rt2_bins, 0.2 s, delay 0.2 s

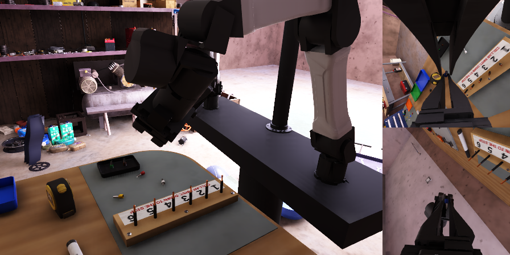R 444 187 185, 64 77 -1, -60 49 -64, 17. L 460 200 180, 26 -57 -78, -65 50 -58, 8. Camera 621 687 382, -40 -84 -38, -90 43 1

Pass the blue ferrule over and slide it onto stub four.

0 128 128 128 128 128 128 229 128 128 128 128 128 128 234
